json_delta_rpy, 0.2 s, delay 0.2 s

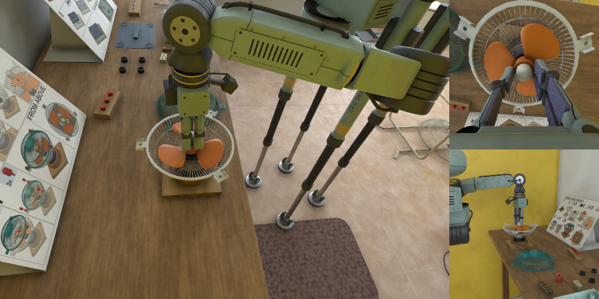R 663 91 143, 0 0 -100, 31 95 0, 35. Base. Camera 844 437 575, -40 -50 -77, -84 53 10

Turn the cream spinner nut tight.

{"arm": {"position": {"x": -0.6, "y": 0.3, "z": 0.2}, "rotation": {"roll": 0.1, "pitch": 0.0, "yaw": 22.8}}}
